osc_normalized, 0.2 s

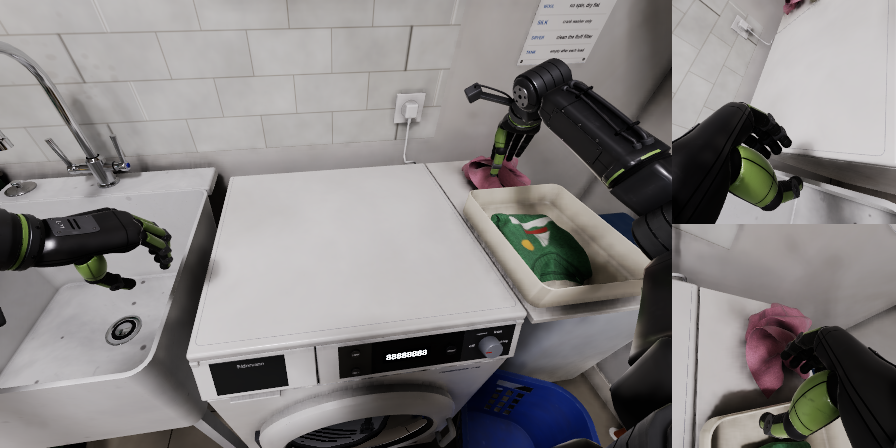R 560 -572 966, -4 -1 -100, 71 -70 -3, 66, tips 15 8 124, 21 90 126, 4 87 125, -12 87 122, -27 89 109. L 450 158 976, 22 -5 -97, -45 88 -15, 35, tips 15 -22 124, 21 -72 125, 4 -71 125, -12 -72 122, -27 -74 109. Base. Head -18 42. Camera 102 -27 1317, 71 -23 -67, -31 -95 0

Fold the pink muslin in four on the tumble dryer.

[0.043, -0.023, -0.030, -0.018, -0.029, -0.166, -0.27, 0.000, 0.012, 0.001, 0.000, -0.025, 0.001, 0.000, 0.000, 0.000, 0.000, -0.017, 0.000, 0.000, -0.015, 0.000, 0.000, 0.000, 0.000, 0.000, 0.000, 0.000, 0.27, 0.000, 0.000, 0.000, 0.000, 0.000, 0.000, 0.000, 0.000, 0.000, 0.000, 0.000, 0.000, 0.000, 0.000, 0.000, 0.000, 0.000, 0.000, 0.000, 0.000]
